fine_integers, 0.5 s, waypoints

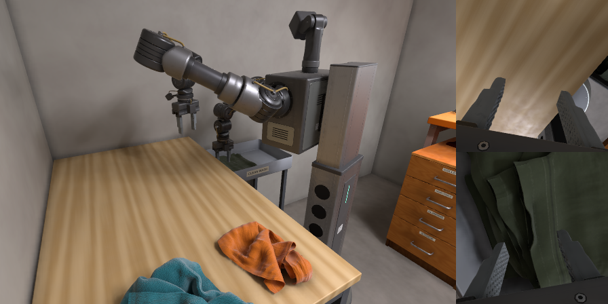R 484 53 712, 0 0 -100, -27 -96 0, 57. L 414 333 981, 0 -1 -100, 7 -100 1, 61. Base. Camera -457 951 1320, 65 -65 -39, -71 -71 0
48423,5318,71238,31081,-4278,-31,5725,41415,33271,98102,31294,1124,25,6111,0,0,0

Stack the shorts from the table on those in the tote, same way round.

48010,5700,69451,31081,-4209,-18,5726,41389,33270,98117,31292,1124,23,6111,-2,0,2
